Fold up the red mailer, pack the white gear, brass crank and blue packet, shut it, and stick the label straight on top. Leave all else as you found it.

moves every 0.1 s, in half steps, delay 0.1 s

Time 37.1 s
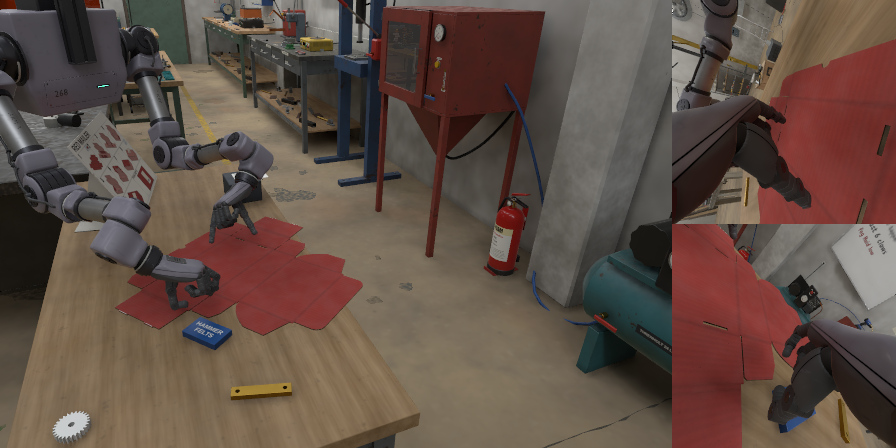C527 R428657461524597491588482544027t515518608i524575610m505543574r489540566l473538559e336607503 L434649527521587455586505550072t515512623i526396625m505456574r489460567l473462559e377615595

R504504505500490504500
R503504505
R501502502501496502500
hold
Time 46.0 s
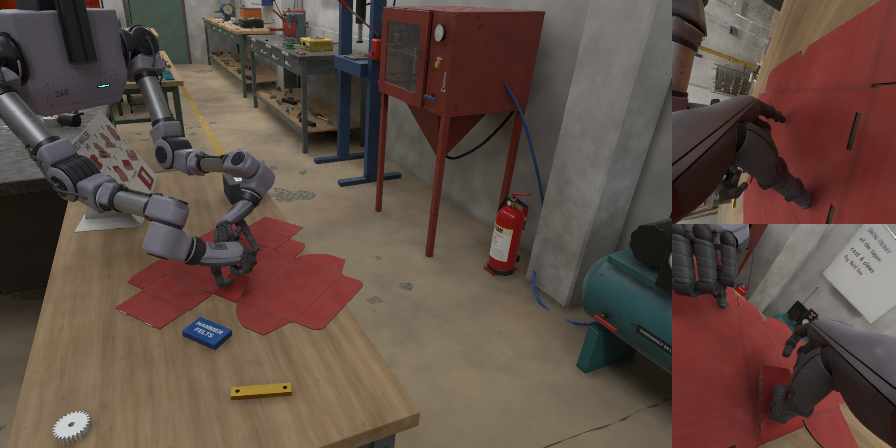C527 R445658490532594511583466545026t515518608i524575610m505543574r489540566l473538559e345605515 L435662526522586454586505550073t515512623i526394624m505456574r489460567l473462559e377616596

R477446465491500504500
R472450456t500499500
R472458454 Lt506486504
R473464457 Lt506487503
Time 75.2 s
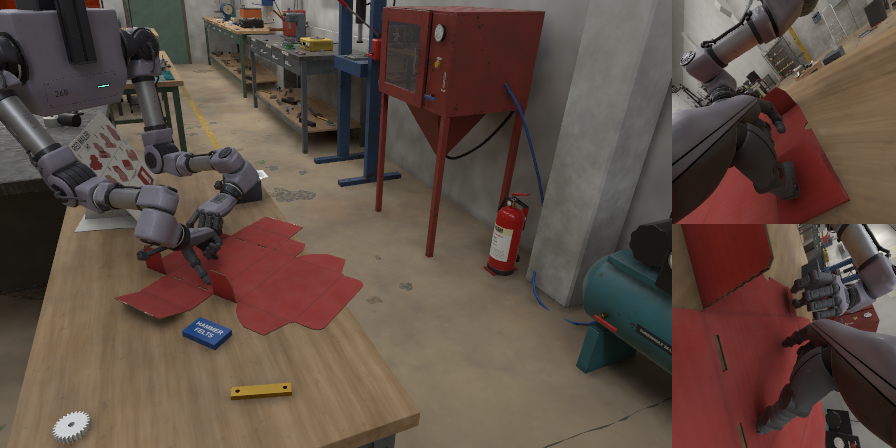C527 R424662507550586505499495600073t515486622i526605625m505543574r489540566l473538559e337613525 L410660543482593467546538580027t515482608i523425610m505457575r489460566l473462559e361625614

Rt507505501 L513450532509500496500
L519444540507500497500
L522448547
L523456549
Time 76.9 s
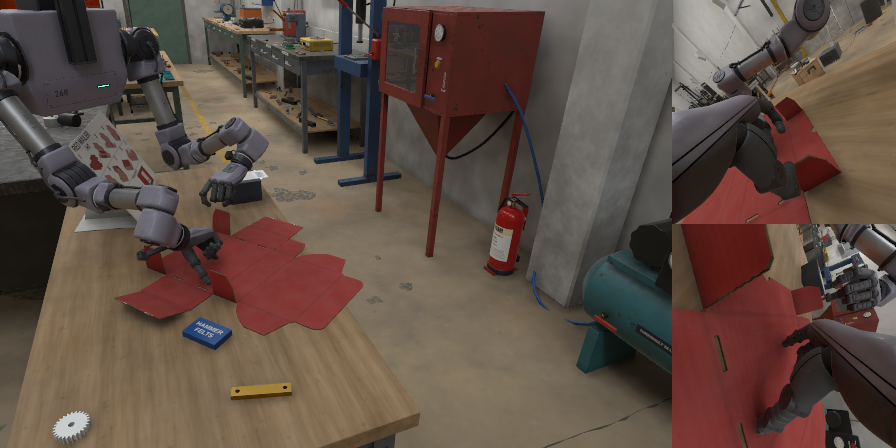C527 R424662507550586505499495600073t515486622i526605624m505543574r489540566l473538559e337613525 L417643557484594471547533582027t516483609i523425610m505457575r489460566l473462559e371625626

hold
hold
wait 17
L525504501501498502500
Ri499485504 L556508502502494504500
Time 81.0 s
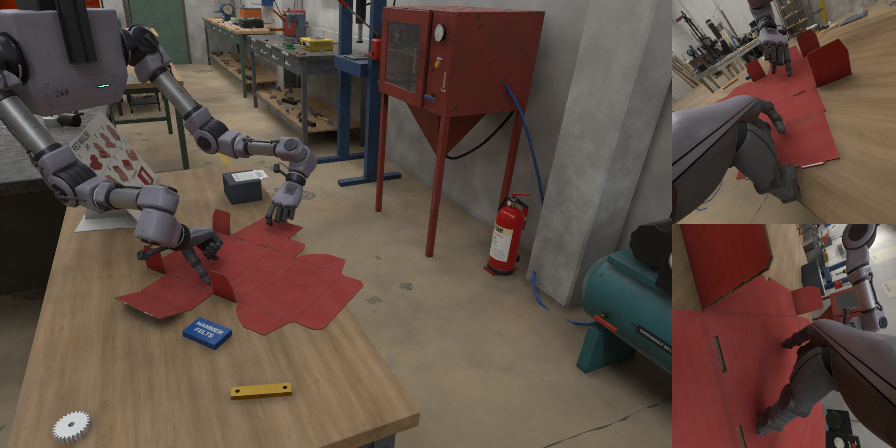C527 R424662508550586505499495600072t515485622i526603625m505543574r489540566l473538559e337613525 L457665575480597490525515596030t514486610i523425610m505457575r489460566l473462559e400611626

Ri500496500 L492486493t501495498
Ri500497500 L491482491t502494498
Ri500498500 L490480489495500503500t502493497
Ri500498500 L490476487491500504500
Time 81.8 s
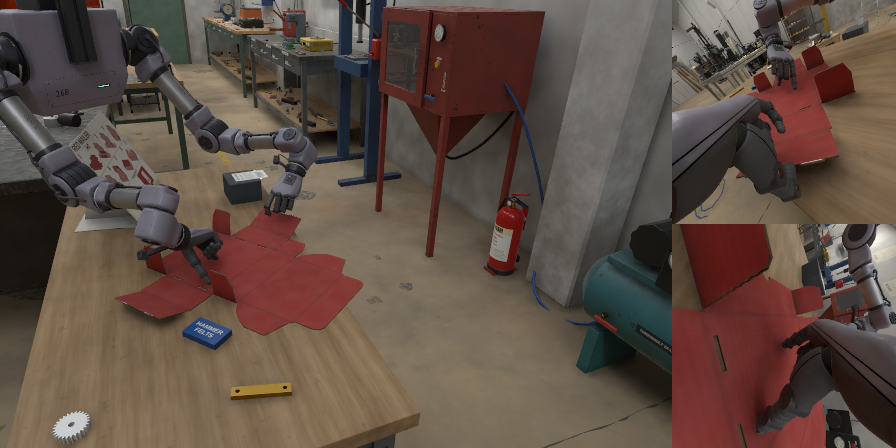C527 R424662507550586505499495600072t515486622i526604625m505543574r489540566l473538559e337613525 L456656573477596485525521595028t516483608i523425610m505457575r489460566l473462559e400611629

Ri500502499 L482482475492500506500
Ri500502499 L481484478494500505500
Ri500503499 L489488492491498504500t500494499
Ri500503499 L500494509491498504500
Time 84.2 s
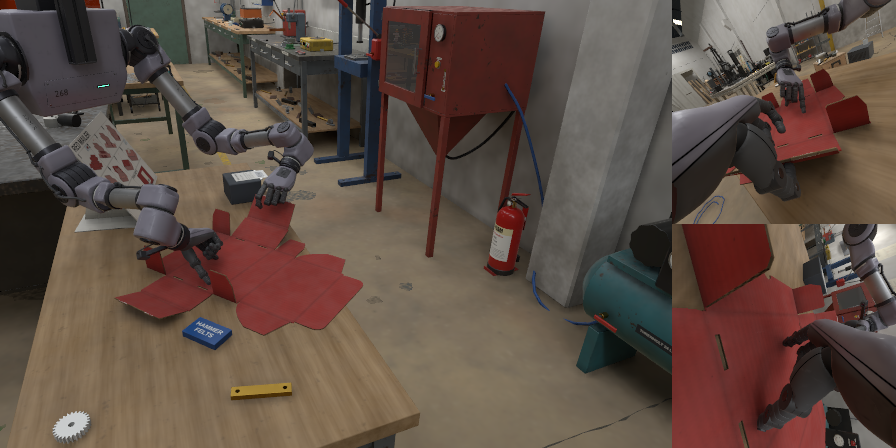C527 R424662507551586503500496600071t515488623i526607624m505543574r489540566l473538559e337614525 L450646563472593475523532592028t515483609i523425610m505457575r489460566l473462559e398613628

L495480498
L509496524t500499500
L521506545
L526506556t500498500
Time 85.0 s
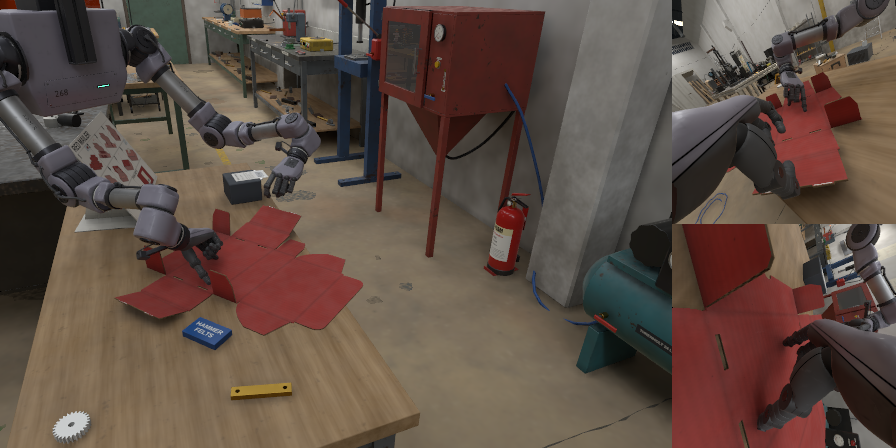C527 R424662507551586503500497600071t515489623i526607624m505543574r489540566l473538559e337614526 L457643574472593475523532592026t515482608i523425610m505457575r489460566l473462559e404609636

hold
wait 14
Rt508503500
hold
hold
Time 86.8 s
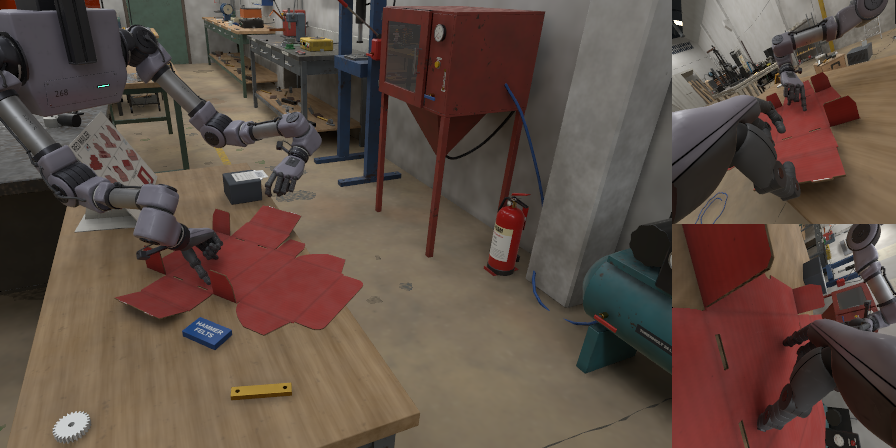C527 R424662507551586503500497600072t515488622i526607624m505543574r489540566l473538559e337614526 L457643574471593475523532592027t515483608i523425610m505457575r489460566l473462559e404608636

Rt508503501
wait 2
L507506488498498496500
L521512466498494490500
L532518441497492484500
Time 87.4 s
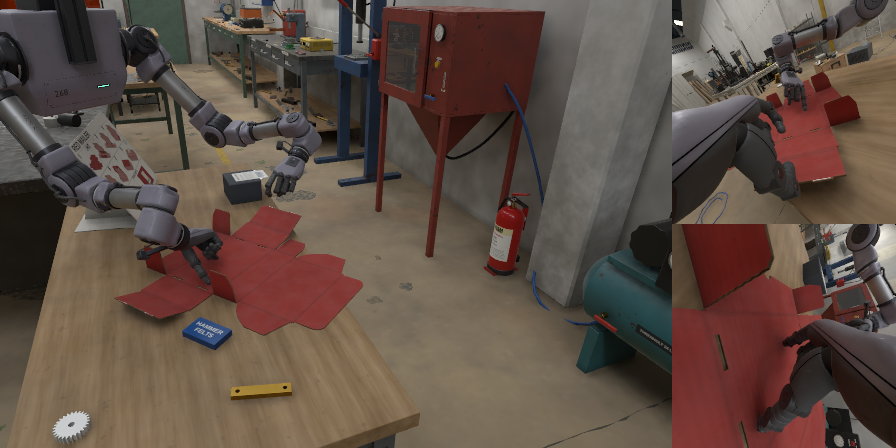C527 R424662507551586503500496600072t515487622i526606624m505543574r489540566l473538559e337614525 L458644572473593474523532592027t515483608i523425610m505457575r489460566l473462559e404608632

L538524431498490477500
Ri500503498 L539530424500490471500
L539538424503490468500
L538548425509494463500
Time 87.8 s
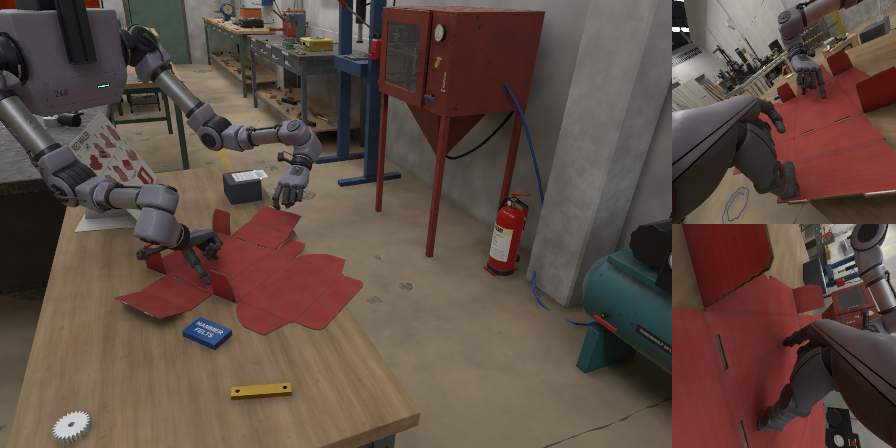C527 R424662507551586503500496600072t515488622i526607624m505543574r489540566l473538559e337614525 L467649557491595472522530593027t515483608i523425610m505457575r489460566l473462559e404607619

L533556434517496461500
L518556454518498472500
L503548479509500487500
L497540495
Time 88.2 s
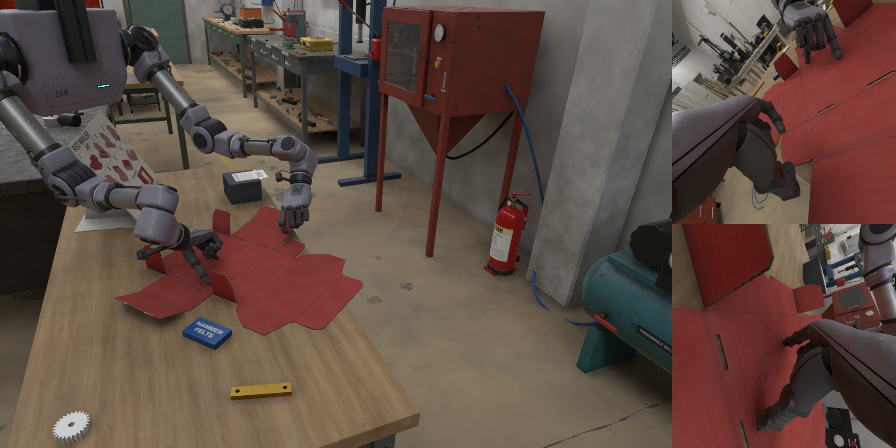C527 R424662507551586503500497600072t515488622i526607624m505543574r489540566l473538559e337614526 L474660545512597480525516595027t515483608i523425610m505457575r489460566l473462559e403604606

L495538498
L493528494
L491514491
L490504489
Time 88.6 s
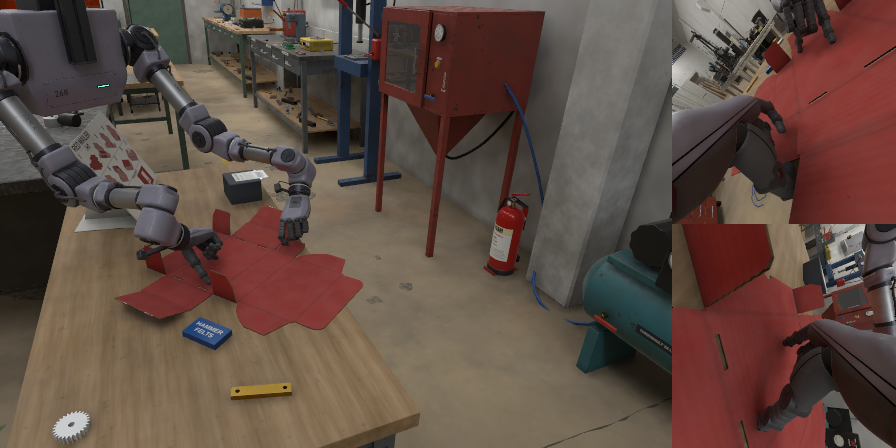C527 R424662507551586503500497600072t515488622i526607624m505543574r489540566l473538559e337614526 L473666543513597481525516595027t515483608i523425610m505457575r489460566l473462559e404603604

L489504490
L488502493500500500500
L489502492
L489498492t501498500
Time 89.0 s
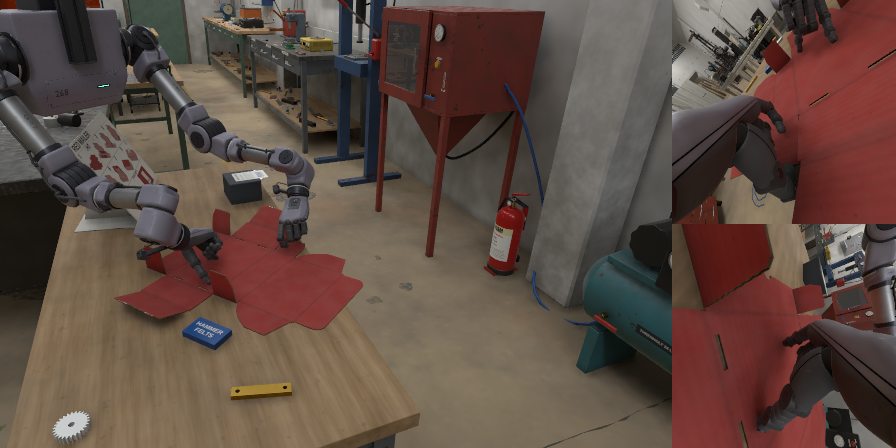C527 R424662507550586503500496600072t515488622i526607624m505543574r489540566l473538559e337614525 L472666542514597481525515596029t514485609i523425610m505457575r489460566l473462559e403604604

L489492492t502497499
L490486494t502496499
L490484494t503494498
L489482492495500503500
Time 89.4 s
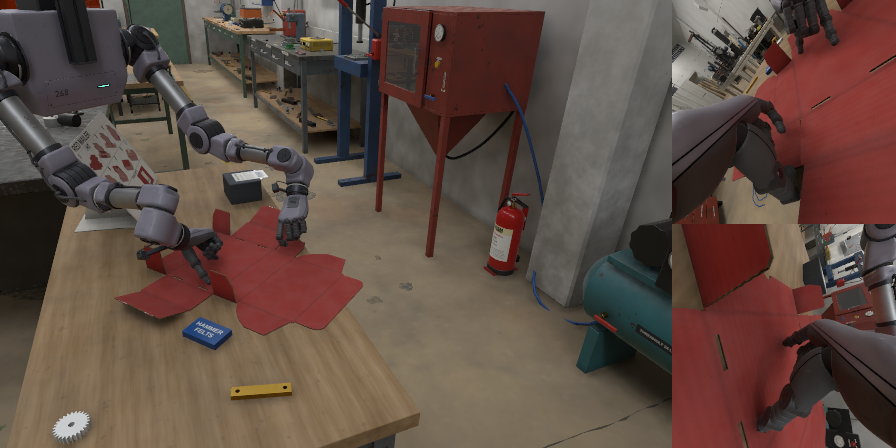C527 R424662507550586503500496600072t515487622i526607624m505543574r489540566l473538559e337614525 L472663542514597481525515596031t514486610i523425610m505457575r489460566l473462559e402605604

L489480490494500505500t503493498
L485478487490500507500t503492497
Ri500504498 L484478485490500507500
Rt508504501 L483480483490500507500t503492497
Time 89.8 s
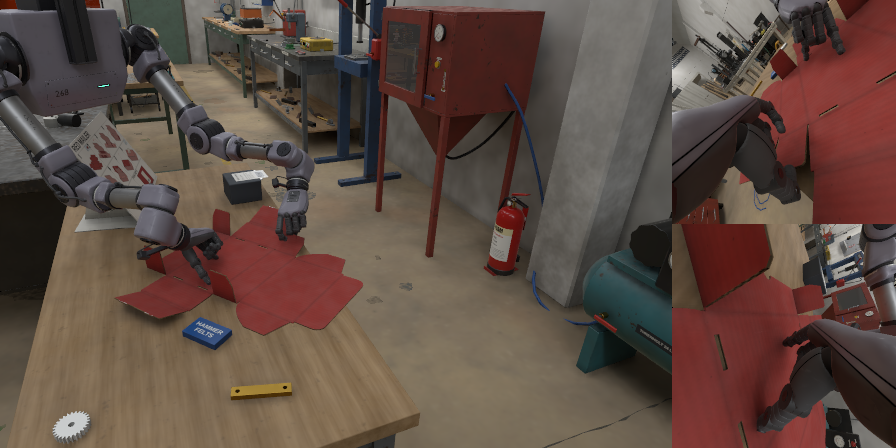C527 R424662507550586503500496600073t515487622i526607624m505543574r489540566l473538559e337614525 L472658541512597477525519595030t514485609i523425610m505457575r489460566l473462559e402605605

L482480480490500507500t504492498
L487486491490500507500t503493498
L494494507490500507500
L502510519490498507500
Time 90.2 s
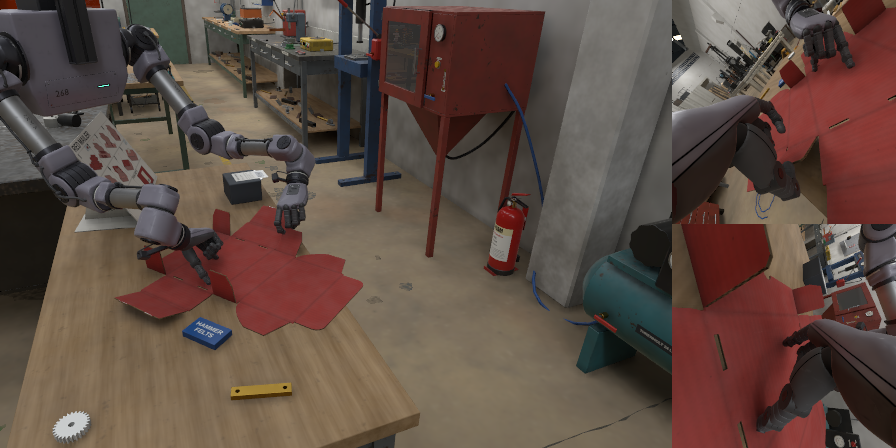C527 R424662507550586503500497600073t515487622i526607624m505543574r489540566l473538559e337614526 L471653539508596472525525594026t515481607i523425610m505457575r489460566l473462559e403605607

L507522523492498506500t502497500
L508530523t499503502
L507534519496500502500t498505502
L501538513496500502500
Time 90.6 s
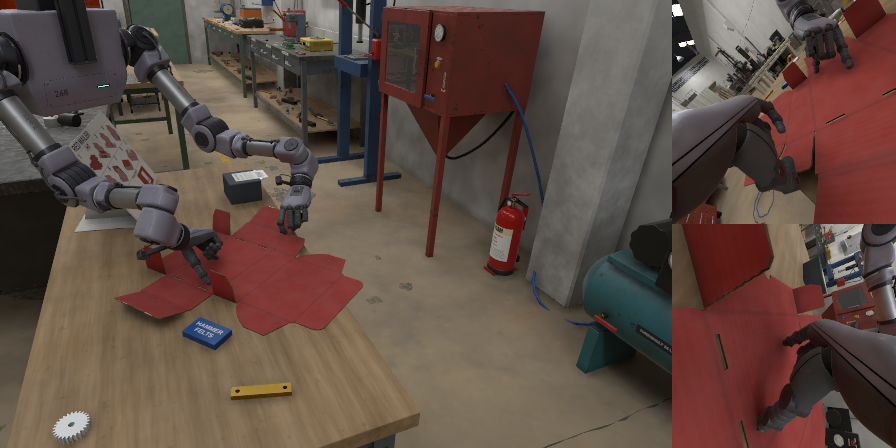C527 R424662507551586503500497600072t515488622i526607624m505543574r489540566l473538559e337614526 L473658543506594468523530592023t517479607i523425610m505457575r489460566l473462559e406603609

L498536505
L492526493
L483512482t500501500
L481498474
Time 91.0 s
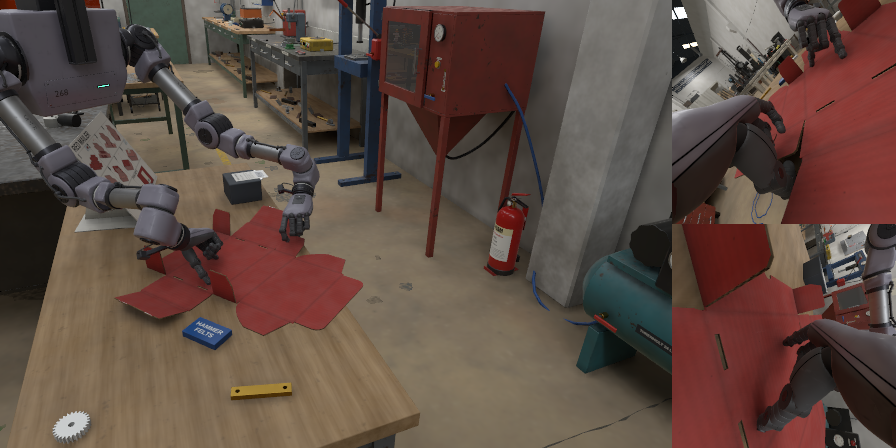C527 R424662507551586503500497600072t515488622i526607624m505543574r489540566l473538559e337614526 L472664542505594466523532592027t516482608i523425610m505457575r489460566l473462559e407602607

L481490474
L483476477498500501500
Rt507503501 L481462478496500502500
Ri500503498 L478456473
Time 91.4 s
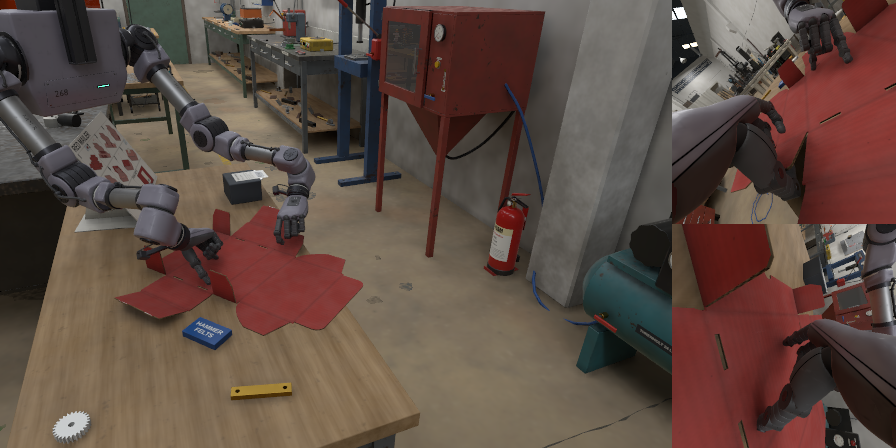C527 R424662507551586503500497600072t515488622i526607624m505543574r489540566l473538559e337614526 L469660536505594465523533592028t516483608i523425610m505457575r489460566l473462559e403604606

Ri500503498 L476462467499500503500
Ri500503498 L475472461497500504500
L473482457t500499500
L470494455496500502500
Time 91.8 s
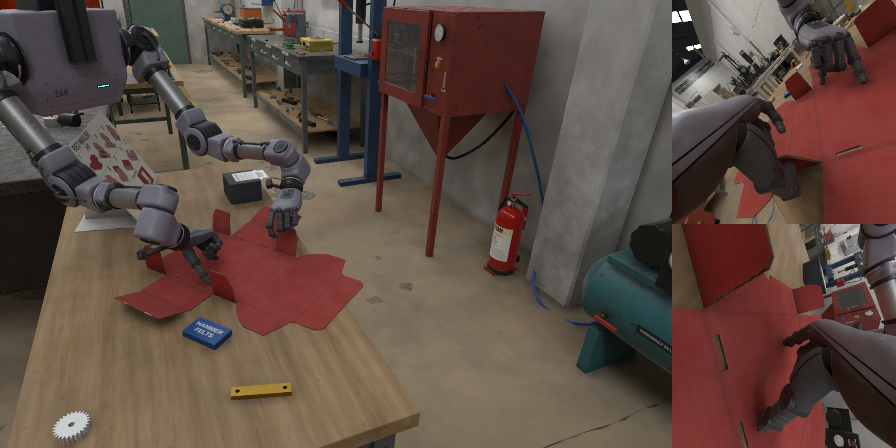C527 R424662507551586503500496600072t515487622i526607624m505543574r489540566l473538559e337614525 L465653529503593464522535591028t516483608i523425610m505457575r489460566l473462559e399606602

L469508453
L471524458498500501500
L474536464498500501500
L481542474496500502500
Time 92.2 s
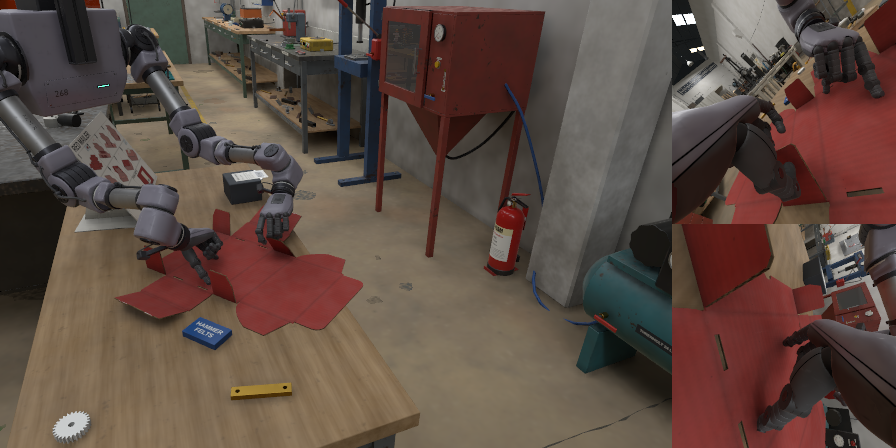C527 R424662507551586503500496600072t515488622i526607624m505543574r489540566l473538559e337614526 L459655519503592462522536590028t515483608i523425610m505457575r489460566l473462559e396605596

L485544483t500498500
L489534492
hold
L499494507502500499500
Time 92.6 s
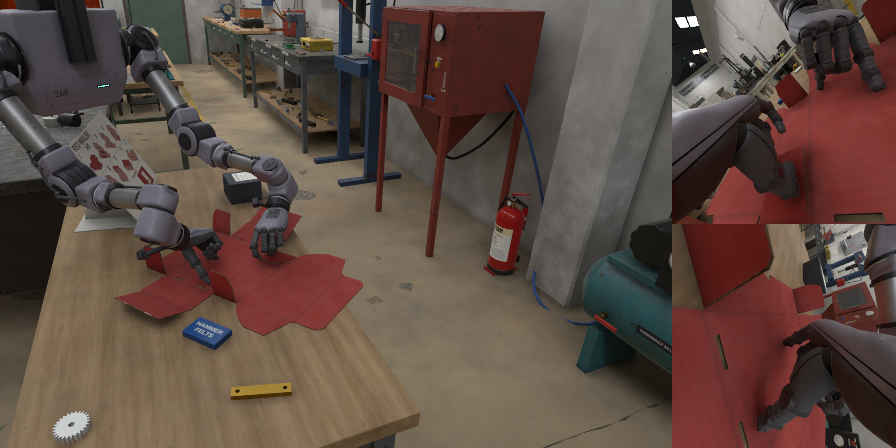C527 R424662507551586503500496600072t515488622i526607624m505543574r489540566l473538559e337614526 L457662515502592461522538590026t515482608i523425610m505457575r489460566l473462559e397603594

L501478513504500498500
L508460523507500497500t500501500
L514448533509500496500
L520448543507500497500
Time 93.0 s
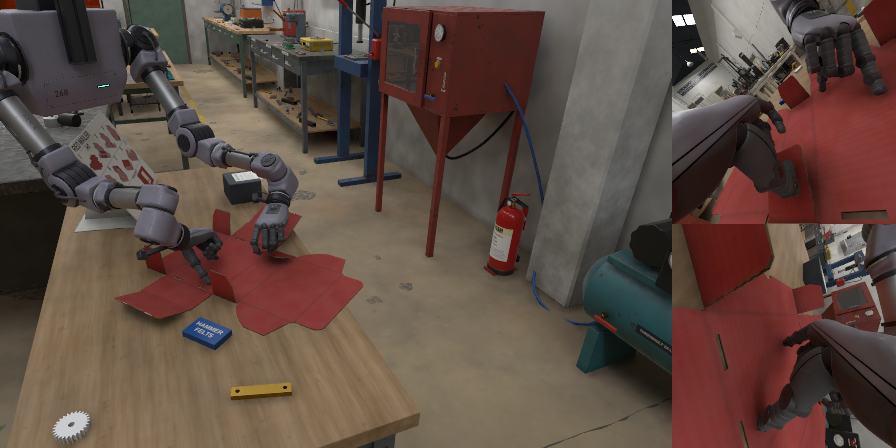C527 R424662507551586503500496600072t515488623i526607624m505543574r489540566l473538559e337614526 L458656518504593464523534591026t515482608i523425610m505457575r489460566l473462559e395606596

L523450549
L523458549
Rt508503501 L519466546
Ri500502499 L512480530
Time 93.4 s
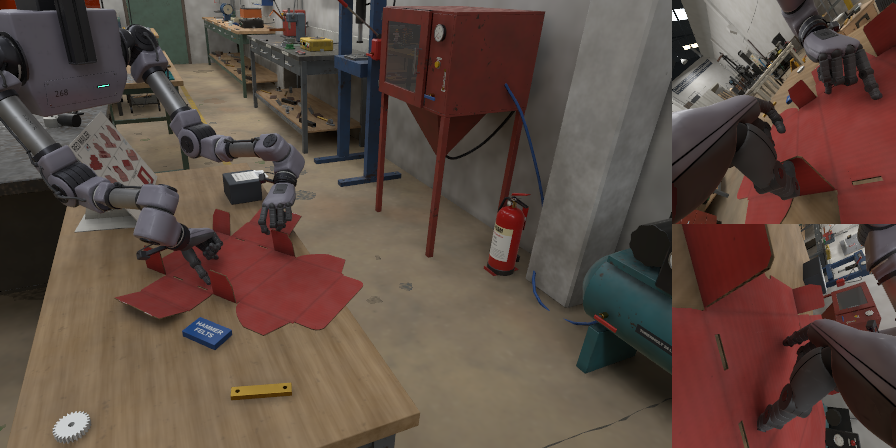C527 R424662507551586503500496600072t515488623i526607624m505543574r489540566l473538559e337614526 L464646527505594466523532592027t515482608i523425610m505457575r489460566l473462559e398607601

hold
L497500504
hold
hold
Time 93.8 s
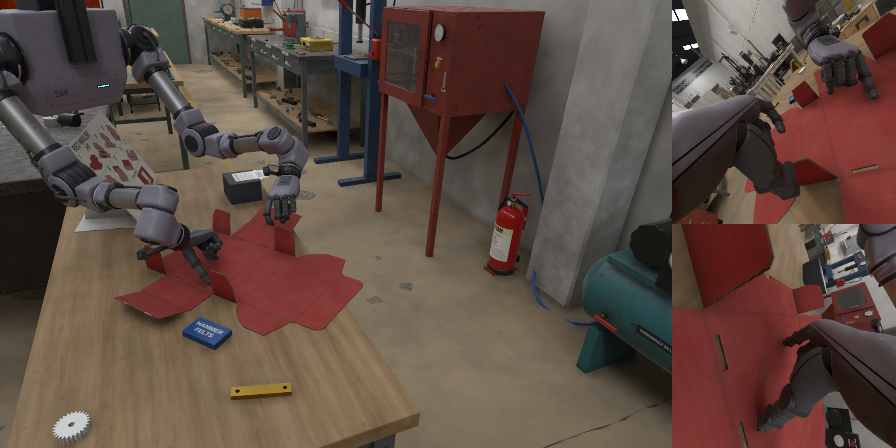C527 R424662507551586503500496600072t515488623i526607624m505543574r489540566l473538559e337614525 L465643529505594466523532592027t515482608i523425610m505457575r489460566l473462559e399606602

Ri500503498
hold
L497502504
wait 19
Lt500501500
Lt500503504i500496506m500500505
Ri500504498 Lt500510512i501486514m500494524
Lt500520515i502476514m500470544
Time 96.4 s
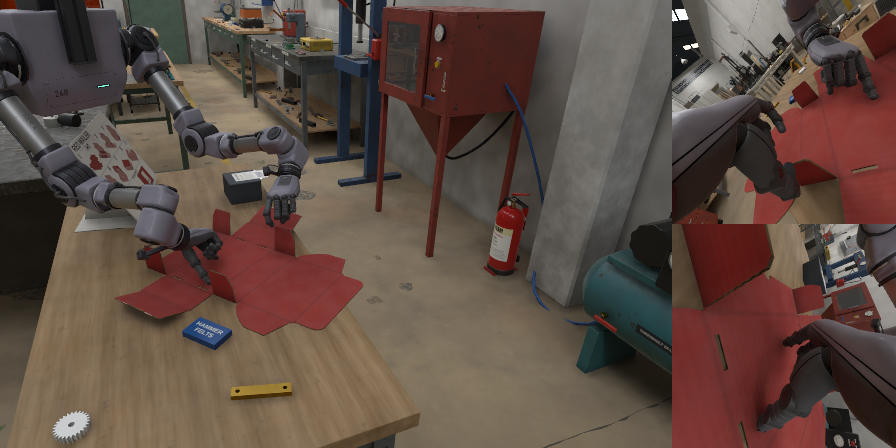C527 R424662507551586503500496600072t515488623i526607624m505543574r489540566l473538559e337614525 L465644530505594466523532592034t515486614i524418618m505457584r489460566l473462559e399607602

Lt500524510i502477507m500446542
Lt500519503i501489501m500450523
Li500495499m500466505
Lm500485500
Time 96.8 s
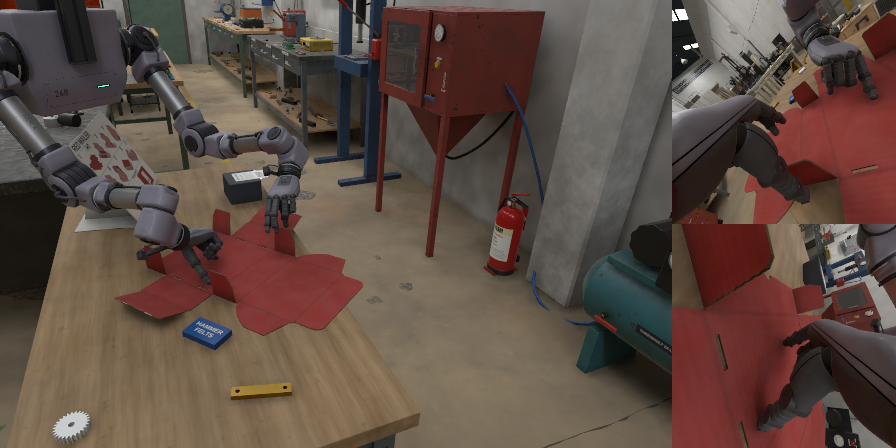C527 R424662507551586503500496600072t515488623i526607624m505543574r489540566l473538559e337614525 L465644530505594466523532592096t515511623i526396625m505400626r489460566l473462559e399607602

hold
hold
hold
L499502522496502502500t500492502i500503501m500503500
L503500543491502504500t500488501i499506501m500506499
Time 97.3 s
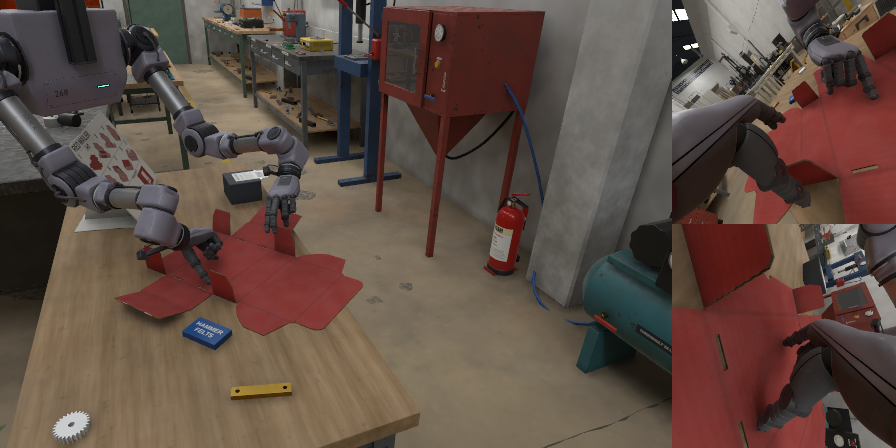C527 R424662507551586503500496600072t515488623i526607624m505543574r489540566l473538559e337614526 L465643530504594465523533591096t515510623i526395625m505395626r489460566l473462559e399607604

Rt509503500 L503498563486504507500t500486501i499509501m500509500
Ri500503498 L501498568484506508500t500488500i499510500m500510500
L501500572486506507500t500489500i499510500m500511500
L499500573486506507500t500494500i499510500m500511500
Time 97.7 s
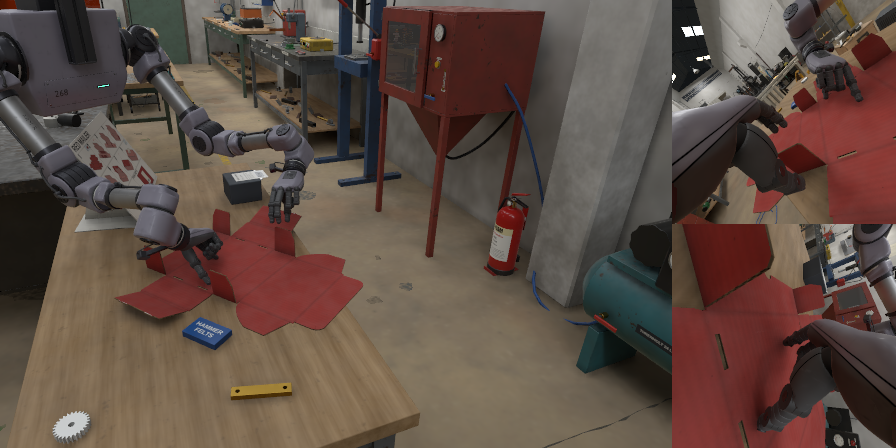C527 R424662507551586503500497600072t515488622i526608623m505543574r489540566l473538559e337614526 L466643543499590455524543587071t515493624i525408626m505407625r489460566l473462559e402609617

Rt508504501 L496502575487506506500t500494500i499510500m500511500
L494502576489506505500t500493500i500501500m500502500
Rt509504502i500502499 L492504577491506504500t501478497i500507500m500507499r500499498l500500498
L489504576493506503500t500501500i500502500m500502500r500499500l500501500
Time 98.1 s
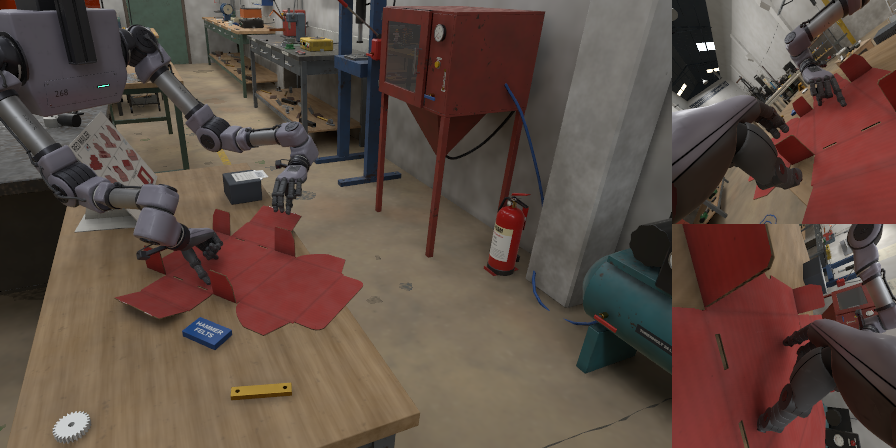C527 R424662507551586503500496600073t515487622i526607624m505543574r489540566l473538559e337614526 L466642558494585448526551582051t515482624i524416626m505416625r489460566l473462559e403609631

L487508575495506503500t500496500i500506500m500506500l500501500
Rt509504501 L486508573495506504500t500511501i500500499m500500501r500501501l500500501
L486510564t500506500
L485514553497504504500i500499500
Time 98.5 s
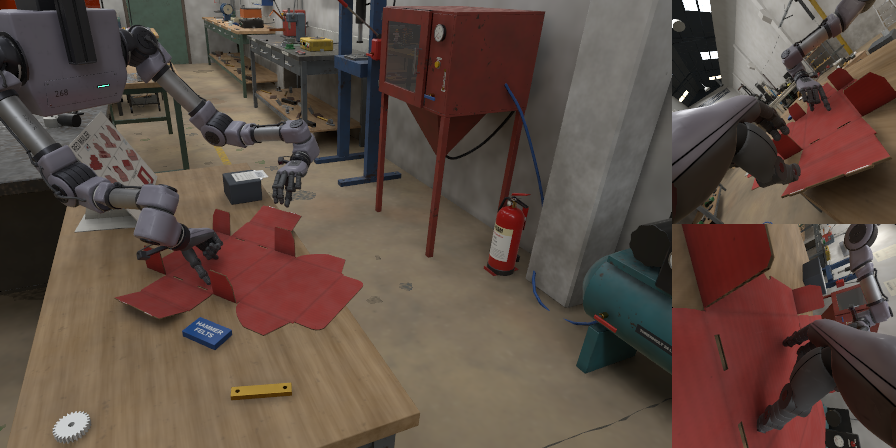C527 R424662507551586503500496600072t515488622i526607624m505543574r489540566l473538559e337614525 L463643572491584446528554579051t515485624i524419625m505419626r489460566l473463559e402609643

L486526535495504504500
L491536518495502504500
L493540508494500505500
L493540503494500505500
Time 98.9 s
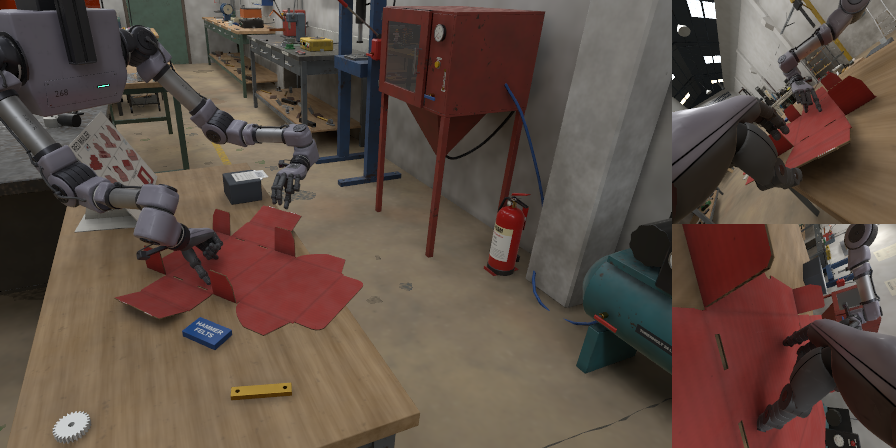C527 R424662507551586503500497600072t515488623i526607624m505543574r489540566l473538559e337614526 L462650576487581443528558576054t515488624i524419625m505419626r489460566l473463559e402608645

L493534499
L492526493496500502500
L486518484496500502500
L482510475496500502500
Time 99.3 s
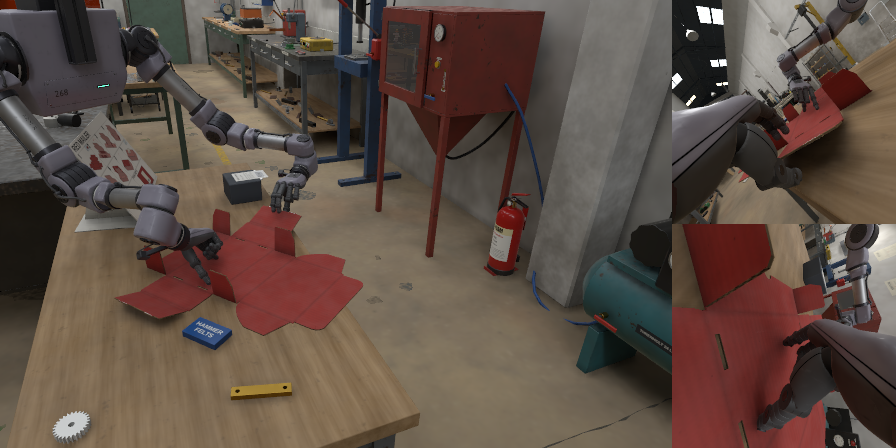C527 R424662507551586503500497600072t515488623i526607624m505543574r489540566l473538559e337614526 L460655574486579440527561574054t515488624i524419625m505419626r489460566l473463559e403609641

Ri500502499 L477508469496500502500
L477504469496500502500
L484502479
hold
